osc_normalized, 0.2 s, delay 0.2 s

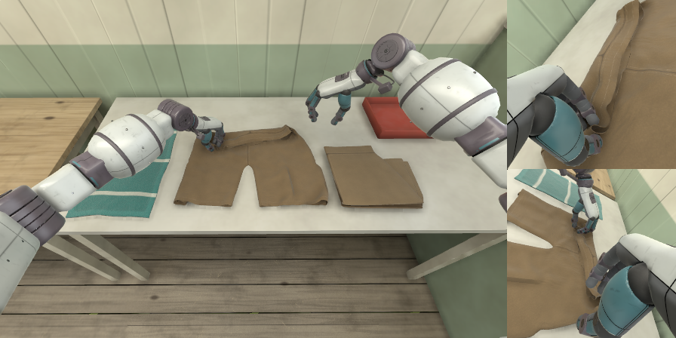R 748 -238 207, 0 0 -100, 35 94 0, 45, tips 21 26 153, 30 91 155, 5 91 154. L 798 160 22, 0 1 -100, -82 58 0, 15, tips 22 -42 151, 30 -75 153, 6 -79 153. Base. Head 0 52. Camera 136 0 715, 61 0 -79, 0 -100 0

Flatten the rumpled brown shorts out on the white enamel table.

[0.000, 0.000, 0.000, 0.000, 0.000, 0.000, 0.25, 0.000, 0.000, 0.000, 0.000, 0.000, 0.000, 0.000, 0.000, 0.000, 0.009, -0.005, 0.004, 0.000, 0.000, 0.000, 0.74, 0.009, -0.045, -0.009, 0.000, 0.036, -0.006, 0.000, 0.018, -0.004, 0.000, 0.000, 0.000, 0.000, 0.000]
